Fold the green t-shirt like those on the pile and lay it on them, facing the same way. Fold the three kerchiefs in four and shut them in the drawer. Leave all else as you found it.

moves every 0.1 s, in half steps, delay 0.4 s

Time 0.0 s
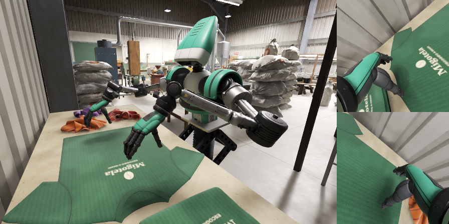C517 R403584462501600500412501453096t515488623i521606624m504606625r487607622l472604602e447552555 L477572375500600500588500547096t515512623i521394624m504394625r487393622l472396602e578552373

hold
R500494511500502500500 L506496496500498500500
R500488528500504500500 L517490489500496500500
R501482548500508500500 L529482479500492500500
R501476565501510498500 L539476472501490498500
R501470577501512498500 L545474466503488499500
R500464585499514497500 L551470462503486499500
R500464590501516498500 L554468460501484498500
R501464592501516498500 L554468460501484498500
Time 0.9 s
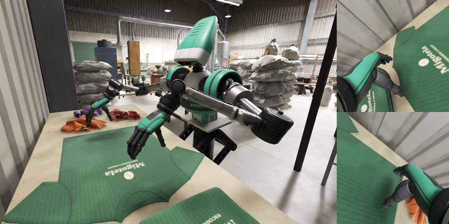C517 R403580472501600500410501457096t515488623i521606624m504606625r487607622l472604602e449550563 L482569370500600500586500551096t515512623i521394624m504394625r487393622l472396602e584547372

R501464592501516496500 L552468460501486498500
R499464592501516496500 L552466460500484500500
R500464590501516498500 L554466459502484501500
R500464590501514498500 L554468459503484499500
R500464590501514498500 L554468459501484498500
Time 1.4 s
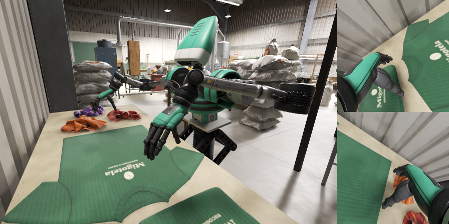C517 R404571496502600500404502471096t515488623i521606624m504606625r487607622l472604602e456543581 L496561359502600502578498563096t515512623i521394624m504394625r487393622l472396602e600520377

R499464592501516498500 L554468459501484498500
R499464592501516498500 L554468460501486498500
R500464590501514496500 L554470460501486498500
R500462590501514496500 L554470460501484498500
R499464592501516498500 L552468458501484498500
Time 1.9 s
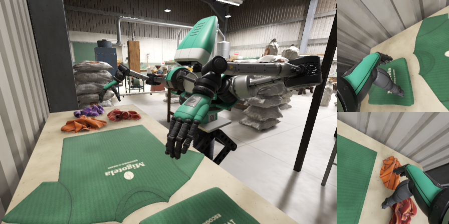C517 R404561521504600499401503485096t515488623i521606624m504606625r487607622l472604602e469534596 L510552348501600503567497574096t515512623i521394624m504394625r487393622l472396602e609507387

R499464592501516498500 L552468458501484496500
R501464592501516498500 L554470460503484497500
R501464592501516498500 L554468459501486498500
R500464590501516498500 L554468459501486498500
R500464590501516498500e531490509 L554470460501484498500
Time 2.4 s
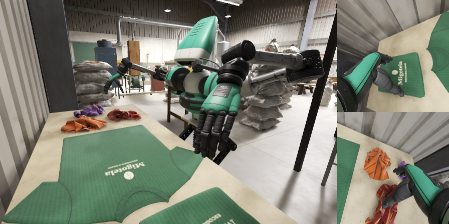C517 R404552545506600499400506499096t515488623i521606624m504606625r487607622l472604602e483525605 L525544337502600505556495583096t515512623i521394624m504394625r487393622l472396602e614503393

R499464592501516498500e529494509 L552470460501484498500
R499466592501514498500e525494507 L552470460501484498500
R501464592501514498500e519494505 L552468460501484498500
R502466586501516498500 L551470462501486498500
R501470577503514499500 L546474464501488498500
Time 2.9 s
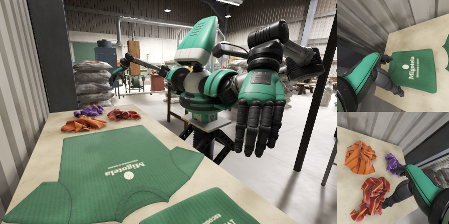C517 R404542570507600498401507514096t515488623i521606624m504606625r487607622l472604602e494520609 L540536326502600507543493590096t515512623i521394624m504394625r487393622l472396602e615501395

R499476564503510499500 L537478469501488498500
R500480551500508500500 L528484476501490498500
R501486532500506500500 L518490486
R499494513
hold
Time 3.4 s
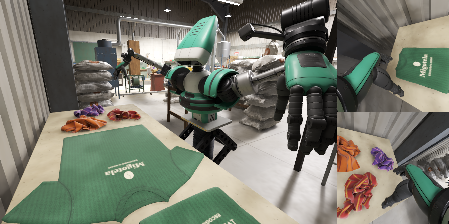C517 R404533592508600497404509526096t515488623i521606624m504606625r487607622l472604602e498519610 L552528316502600508531491595096t515512623i521394624m504394625r487393622l472396602e614500395

R500500500
hold
R499500497
R497500492497502501500
R491502484492502503500
R485504473485502505500
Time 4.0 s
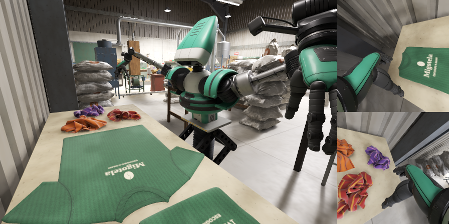C517 R404532596508600497405509529096t515488623i521606624m504606625r487607622l472604602e498518610 L554527314503600509529491595096t515512623i521394624m504394625r487393622l472396602e614500395

R481506461478504507500
R477508448474506507500
R472506438467508509500
R470502427459510508500e493500497
R470502416453512506500
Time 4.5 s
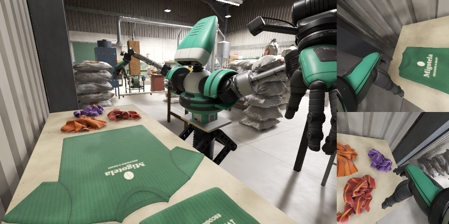C517 R401533590505599487405508530096t515488623i521606624m504606625r487607622l472604602e497519610 L555527314503600508529491595096t515512623i521394624m504394625r487393622l472396602e614500395

R471498408445516503500
R471492401438518500500
R473488396431518495500
R474482394424520491500
R477474393418524484500
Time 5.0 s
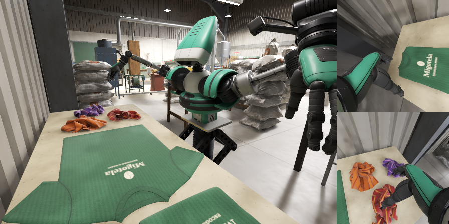C517 R393533568496586449408516536096t515488623i521606624m504606625r487607622l472604602e493521609 L555527314503600508529491595096t515512623i521394624m504394625r487393622l472396602e614500395

R479468398413526476500
R480464405408526467500
R481462414405524457500
R480464424401524450500
R475468435399526440500
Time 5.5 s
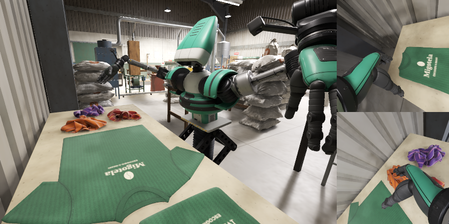C517 R385525537487533407420552530096t515488623i521606624m504606625r487607622l472604602e487524607 L555527314503600508529491595096t515512623i521394624m504394625r487393622l472396602e614500395

R472476449398524431500
R471486459397522427500
R467500468398520420500
R466514476397520416500
R467532481399518412500
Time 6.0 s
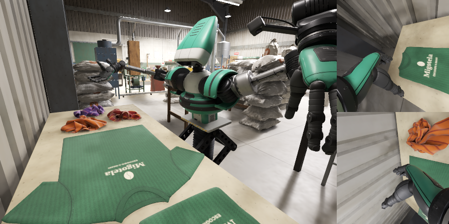C517 R378514518460459418461589475096t515488623i521606624m504606625r487607622l472604602e480527604 L555527314503600508529491595096t515512623i521394624m504394625r487393622l472396602e614500395

R470546484399518410500
R473558486401520411500
R477558493400524413500
R479544509397530416500e483508489
R483514534399540427500e488496491
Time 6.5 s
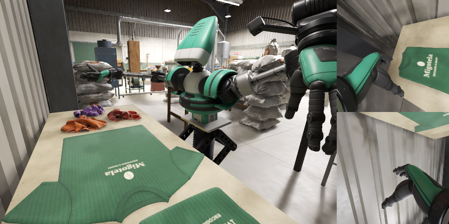C517 R367519514410461478506539408096t515488623i521606624m504606625r487607622l472604602e474532600 L554527314503600508529491595096t515512623i521394624m504394625r487393622l472396602e614500395

R487476557412548445500e496490499 L502498501
R493466564429548456500
R492478550445544458500
R488518508461534451500
R491560460478518447500
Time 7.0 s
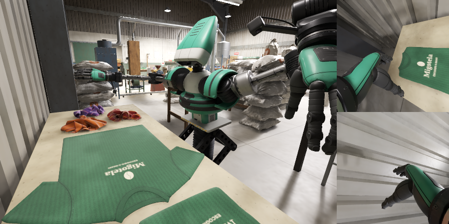C517 R361529521406530515472453416096t515488623i521606624m504606625r487607622l472604602e470533597 L554527314503600508529491595096t515512623i521394624m504394625r487393622l472396602e614500395

R498582431488506446500
R511584421494498448500e451528438
R522580420495494451500e457528439
R528574425492494454500e466524444
R530566432489496455500e472520449
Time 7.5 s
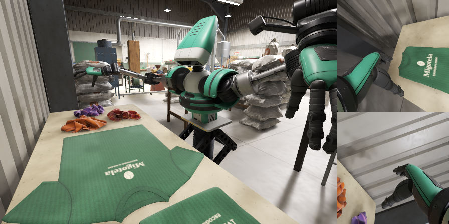C517 R361540519436574521430454446096t515488623i521606624m504606625r487607622l472604602e460536588 L555527314503600508529491595096t515512623i521394624m504394625r487393622l472396602e614500395

R529564440487500456500e477520453
R528558449485504460500e483520459
R525550458483508466500
R519540467485510471500
R516532476490508477500
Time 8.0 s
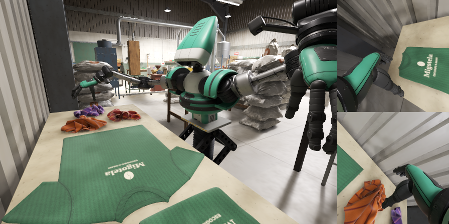C517 R369561499474596511418484445096t515488623i521606624m504606625r487607622l472604602e451542573 L555527314503600508529491595096t515512623i521394624m504394625r487393622l472396602e614500395

R510520485493506485500
R505510491495504492500
hold
hold
hold
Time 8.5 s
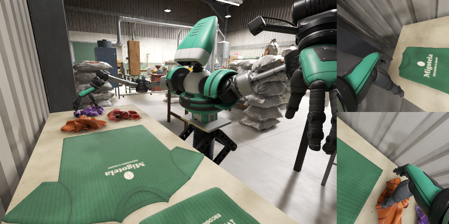C517 R375571491499600501412499453096t515488623i521606624m504606625r487607622l472604602e449546566 L555527314503600508529491595096t515512623i521394624m504394625r487393622l472396602e614500395

hold
Rt500504501i500496501m500496500r500496500l500497502 L478504507499504502500t500496501i500504501m500504500r500505500l500503502
R498500499t500510501i500490501m500490500r500490500l500493504 L455506513499508502500t500490501i500510501m500510500r500510500l500507504
R497502497t500511501i500488501m500488500r500488500l500491504 L433510518498510499500t500490501i500512501m500512500r500512500l500509504
R496502494t500512500i500488500m500488500r500488500l501491504 L419516523498514499500t500488500i500512500m500512500r500512500l501509504e479498481
R496504494t500512500i500489500m500488500r500488500l501492503 L406522527499516502500t500488500i500511500m500512500r500512500l501508503e474502477
R498504493t500512500i500489500m500488500r500489500l500491502 L401526529499518504500t500488500i500511500m500512500r500511500l500509502e469506473
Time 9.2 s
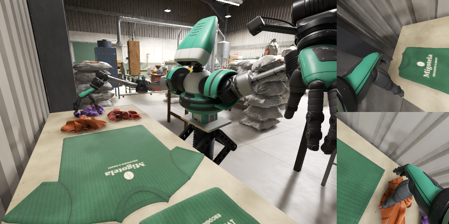C517 R376572490500600500412500453096t515490624i521603625m504604625r488604622l472603603e448546565 L551527315502600508531492595096t515510624i521397625m504396625r488396622l472397603e613500394

R498508493t500510500i500495500m500497500r500494500 L399532528499520504500t500490500i500505500m500503500r500506500
R496508494t500502500i500499500m500499500r500499500 L402534527497518503500t500499500i500501500m500501500r500501500
R496510494t500503500i500498500m500499500r500498500l500498500 L404538528497518503500t500496500i500503500m500502500r500502500l500502500
R498512493t501515498i500491499m500493499 L406540527499518502500t501484498i500510499m500507499
R498514493t499500500i500499500m500498500 L409544525499520502500t500499500i500501500m500501500
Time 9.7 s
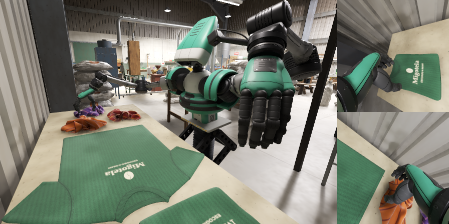C517 R375573489500600500412500453060t515509624i521584626m504584625r488585622l473587609e448547564 L528533322503600506545493589059t515491624i521416626m504416625r488415622l473413609e605501387

R496514494t500496500m500499500 L412546524499520504500m500501500
R496514494 L414548523496518505500m500499500
R498516493t500497500i500501500 L416550524497518503500
R498518493 L418552524499520504500
R498518493 L421552521499520504500
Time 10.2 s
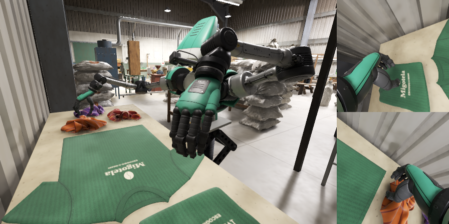C517 R374576487500600500412500453045t516520624i521578625m504581625r488583622l472585609e448548563 L505543328503600505558494581043t516480624i521423625m504419625r488418622l472415609e595502381

R498518493 L424554520497518503500
R498520493 L426556521497518503500
R497522492 L426558519499520504500
R498522495 L429560518499520504500
R498522495 L432560517497516503500
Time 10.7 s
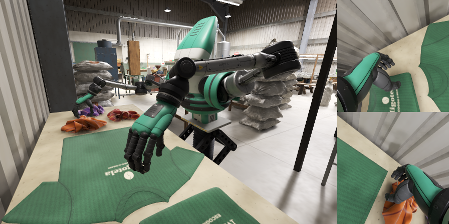C517 R373581485500600500412500453055t515512624i521582626m504582625r488582622l472585609e448549561 L482557335502600503572497569054t515488624i521418626m504418625r488418622l472416609e579499378

R498524493 L434562516497514503500
R499530491 L438570517499512504500
R498538493 L441576514499508502500
R498540493 L448576512499508502500
R498536495 L455570511499508502500
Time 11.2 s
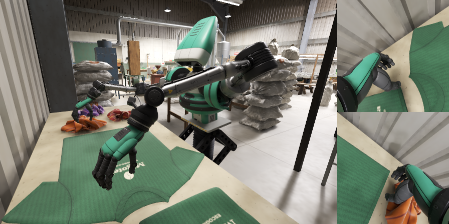C517 R372587483500600500412500453055t515512624i521582625m504582625r488582622l472585609e448552559 L461575341501600500583499555054t515488624i521418626m504418625r488418622l472416609e557502376

R500530496 L466558506
R501522496 L475542503497504501500
L488522504
R502502501
hold
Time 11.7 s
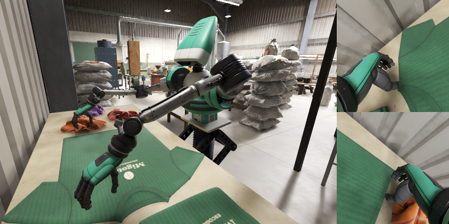C517 R372597481500600500412500453055t515512624i521582625m504582625r488582622l472585609e448556557 L447595345501600501588499548054t515488624i521418626m504418625r488418622l472416609e541512377

hold
hold
hold
R501504498 L498504499
R501512498 L498512499
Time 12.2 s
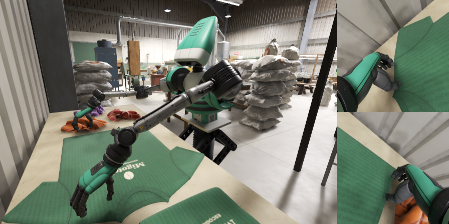C517 R372599481500600500412500453055t515512624i521582625m504582625r488582622l472585609e449556557 L444599345500600500588500547054t515488624i521418626m504418625r488418622l472416609e539513377

R501520496 L499518502
R502522494 L499522502
R502522494 L499524504
R502522494 L499524504
R501520496 L497518501
R503516497 L500514500
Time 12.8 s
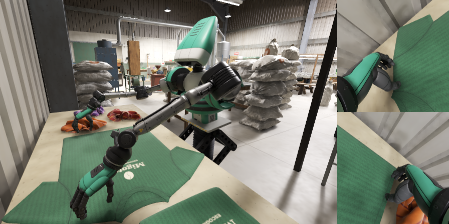C517 R372603480500600500412500453055t515512624i521582625m504582625r488582622l472585609e449558556 L444602345500600500588500547054t515488624i521418626m504418625r488418622l472416609e537515378

hold
L500502500
R500498500
hold
hold
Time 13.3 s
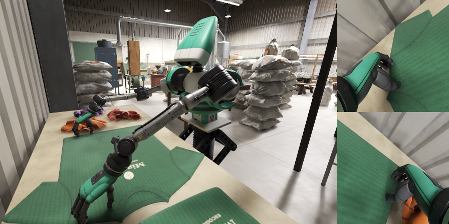C517 R373608479500600500412500453055t515512624i521582625m504582625r488582622l472585609e449559555 L443608346500600500588500547054t515488624i521418626m504418625r488418622l472416609e535517378

R500502500 L500500500
R500504500 L500502500
R500506500 L502506501
R500504500 L502506501
hold
L500504500500500500500
hold
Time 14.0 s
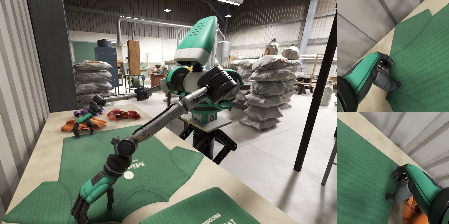C517 R373608479500600500412500453055t515512624i521582625m504582625r488582622l472585609e450560555 L443608346500600500588500547054t515488624i521418626m504418625r488418622l472416609e535518378

hold
R499502502
R499504502
R500506500
R500508500
hold
Lt500501500
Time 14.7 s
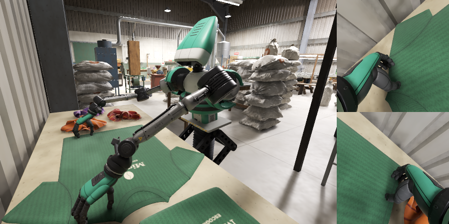C517 R373609479500600500412500453055t515512624i521582625m504582625r488582622l472585609e450560555 L443608346500600500588500547054t515488624i521418626m504419625r488418622l472416609e535518378

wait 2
Rt500505500i500495500m500495500r500495500l500494500 Lt500495500i500505500m500504501r500505500l500506500
hold
Ri500495500r500495500l500494500 Li500505500m500505500r500505500l500506500
Rt500505500i500495500m500495500r500495500l500494500 Lt500495500i500505500m500505500r500505500l500506500
Ri500495500r500495500l500494500 Li500505500m500505500r500505500l500506500
Rt500505500i500495500m500495500r500495500l500494500 Lt500496500i500505500m500505500r500505500l500506500
Rt500505500i500495500m500496500r500495500l500494500 Lt500495500i500506500m500505500r500505500l500505500
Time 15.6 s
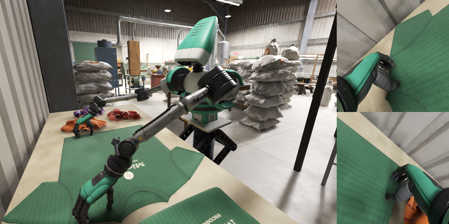C517 R373609479500600499412500453049t515514624i521578626m504577625r488578622l472578609e450560555 L443608346500600500588500547048t515485624i521422626m504422626r488423622l472422609e535518378

Rt500505500i500494500m500496500r500495500l500495500 Lt500495500i500506500m500505500r500505500l500505500
Rt500505500i500494500m500496500r500495500l500495500 Lt500495500i500506500m500505500r500505500l500505500
Rt500506500i500494500m500496500r500495500l500495500 Lt500494500i500506500m500505500r500505500l500505500
Rt500506500i500494500m500496501r500495500l500495500 Lt500494500i500506500m500505500r500505500l500505500
Rt500506500i500494500m500496501r500495500l500495500 Lt500494500i500507500m500505500r500505500l500505500
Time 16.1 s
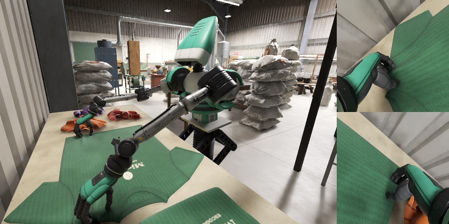C517 R373609479500600499412500453039t515517624i521571626m504571625r488570622l472569609e450560555 L443608346500600500588500547036t515481625i521429626m504430625r488431622l472431609e535518378

Rt500507500i500493500m500495500r500495500l500495500 Lt500493500i500507500m500505500r500505500l501505500
Rt500507500i500493500m500494500r500495500l501495500 Lt500493500i500507500m500505500r500505500l501505500
Rt500507500i500493500m500494500r500495500l501495500 Lt500493499i500507499m500505499r500505500l500505500
Rt500508499i500492499m500495500r500495500l500495500 Lt500492499i500508499m500506500r500505500l500505500
Rt500508499i500492499m500494499r500495500l500495500 Lt500492499i500507499m500505500r500505500l500505500
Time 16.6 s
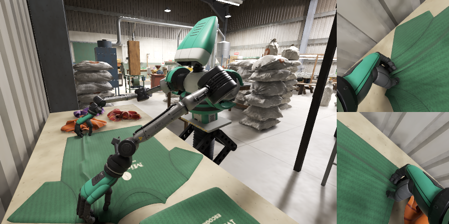C517 R373609479500600499412500453028t515522625i521564626m504565626r488563622l472562609e450560555 L443608346500600500588500547023t515475625i521437626m504437626r488438622l472438609e535518378

Rt500508499i500492499m500494499r500494500l500495500 Li500506500m500505500r500505500l500505500
Ri500494499m500495500r500494500l500495500 Lt500495500i500505500m500505500r500505500l500505500
Rt500505500i500494499m500496501r500494500l500495500 Lt500494500i500506499m500505500r500506500l500505500
Rt500502499m500496500r500495500 Lt500493500m500505500r500506500
Ri500496499m500495500 Lt500495499i500503499m500502499
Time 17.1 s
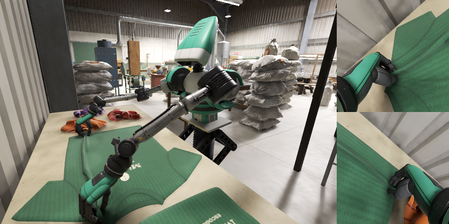C517 R373609479500600499412500453010t515529625i521553626m504555625r488554622l472553609e450560555 L443608346500600500588500547004t515466625i521447626m504446625r488446622l472446609e535518378

Rt500511497i499495498m500498499 Lt501480493i498511496m500506497
Rt502527492i498489495m500496497 Lt503465484i497519491m501510494
Rt504539483i497482491m501493495 Lt505456477i497524488m501513493
Rt505541480i498479489m501492495
Ri498478489m501491495
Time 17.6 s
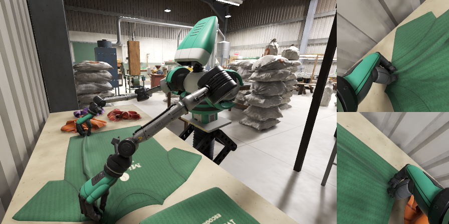C517 R372609479500600499412500453005t516529625i521549625m504549625r488547622l472549609e450560555 L443608346500600500588500547001t515466626i521449626m504449626r487453622l472451609e535518378

Rt505540480
Rm499490495
Ri498477489
Rt505540479
Rt505540479i497476488m501489495
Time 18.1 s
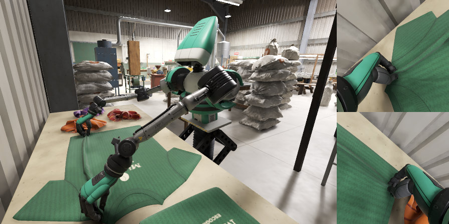C517 R373609479500600499412500453001t516534625i521550626m507549625r488547622l472548609e450560555 L443608346500600500588500547000t515464625i521449626m506449626r487453622l472451609e535518378

Rt505541479
Ri497476488
Rt505542478m503491495
Rt505543478
hold
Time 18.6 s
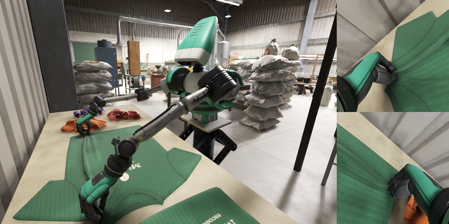C517 R373609479500600499412499453000t516534625i522550625m503546624r488547622l472548609e450560555 L443608346500600500588500547000t515464625i521449626m506449626r487453622l472451609e535518378

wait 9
R500496500e499490504 L500494500500500500500
R499482502501500503500 L501480498499500502500
R499464502499500504500 L501464498t505458477
R502452501499498504500e500496506 L503452499499500504500e514468503
R501440503496500505500e497482514 L502440501496500505500e518462505
R501436503495500507500 L502438501495500507500e526468499
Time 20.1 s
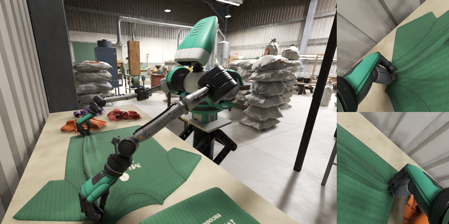C517 R372608479500600500412500453000t516535625i522551626m503546624r488547622l472548609e449559555 L443607346499600500588501547000t515464625i521449626m506449626r487453622l472451609e535517378

R499432502495500509500 L502436501495500509500e533478493
R500434500496500509500 L501436498496500509500
R500434500496500509500 L501436498496500509500
R498434499494500511500 L498436499494500511500
R496434500494500511500 L498436499494500511500
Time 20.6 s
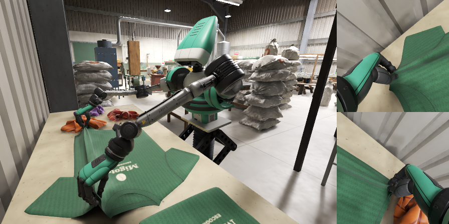C517 R372592479493600496412492453000t516536625i522551626m503546624r488547622l472548609e449554560 L443591346493600496588508547000t516464625i521449626m506449626r487453622l472451609e542508378

R496436500494500511500 L496434499494500511500
R496436499494500511500 L495434496494500511500
R495436496495500509500 L495436496495500509500
R493434497495500509500 L495436496495500509500
R493434497494500511500 L493436495496500511500
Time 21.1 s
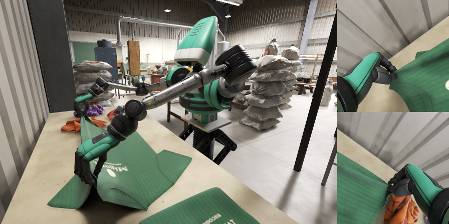C517 R371574479483598491413481454000t516536625i522551626m502546625r488547622l472548609e448550562 L442573345483598491587519546000t516464625i521449626m506449626r487453622l472451609e549501378

R493434497494500511500 L491434495496500511500
R491436496494500511500e495478496 L491434495494500511500
R491440496496500511500 L491440495495500509500
R493448497496500509500 L493446497495500509500
R495460496495500507500 L494458498495500507500
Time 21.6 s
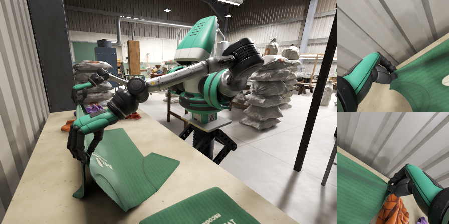C517 R369556478474596486415471455000t516536625i522552626m502546625r488547622l472548609e447546561 L440555344474596487584529545000t516464625i521448626m506449626r487453622l472451609e554497379

R495468496496500505500 L494466498498500506500
R496482499 L497482497499500504500
hold
L500500500
hold
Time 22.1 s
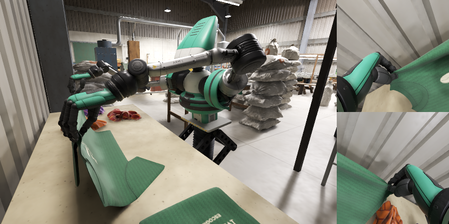C517 R366543476467593482418463457000t516537625i522552626m502547625r488547622l472548609e446542560 L438542342467593483582537544000t516463625i521448626m506449626r487453622l472451609e555494380

hold
hold
hold
hold
hold
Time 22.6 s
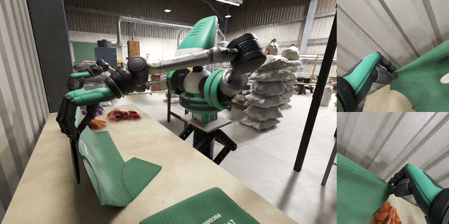C517 R366543476467593482418463457000t516537625i522552626m502547625r488547622l472548609e446542560 L438542342467593482582538544000t516463625i521448626m506449626r487453622l472451609e555494380

hold
hold
hold
hold
hold
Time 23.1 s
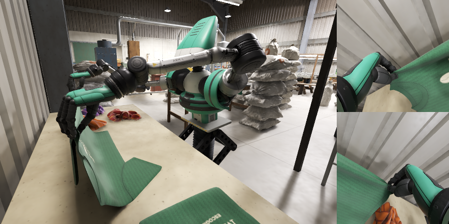C517 R366543476467593482418463457000t516537625i522552626m502547625r488547622l472548609e446542560 L438542342467593482582537544000t516463625i521448626m506449626r487453622l472451609e555494380

hold
hold
hold
hold
hold
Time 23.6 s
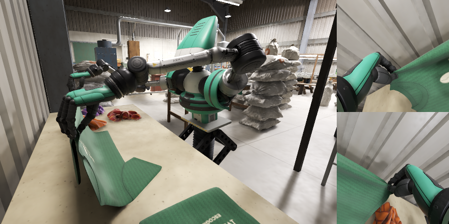C517 R366543476467593482418463457000t516537625i522552626m502547625r488547622l472548609e446542560 L438542342467593482582537544000t516463625i521448626m506449626r487453622l472451609e555494380

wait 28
R500486500499500504500 L501486498499500502500
R498474499498500506500 L499474497498500506500
R494462498497500507500 L497462497495500509500
R493452497495500509500 L495454496495500509500
R493444497494500511500 L492444493494500511500
R491442496493500512500 L490440492493500512500
R489440496493500512500 L489438494493500512500
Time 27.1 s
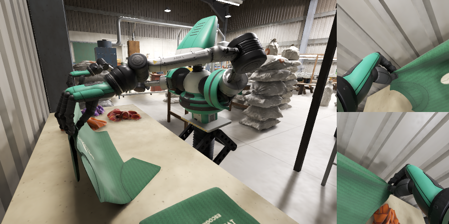C517 R365538476464591481419459457000t516537625i522552626m502547625r488547622l472548609e446541559 L437537342464591481580541543000t516463625i521448626m506449626r487453622l472451609e556494381

R488440498493500512500 L489438494493500512500
R489438496493500512500 L490438492493500512500
R489440494493500512500e496480488 L490440492493500512500
R487440495493500512500e497476490 L488440491493500512500e496506499
R487440495493500512500 L488440491493500512500e493506497
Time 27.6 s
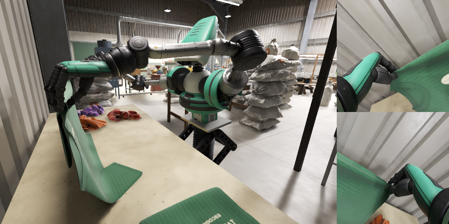C517 R362522475455586476424449460000t516537625i522552626m502547625r488547622l472548609e444537556 L434521340454586476576552540000t516463625i521448626m506449626r487453622l472451609e556491382

R487440495493500512500 L488442491493498512500
R487440495493500512500 L488440491493500512500
R487440495493500512500 L488440491493500512500
R488440493493500512500 L486440491493500512500
R485440494495500513500 L484440492493500512500
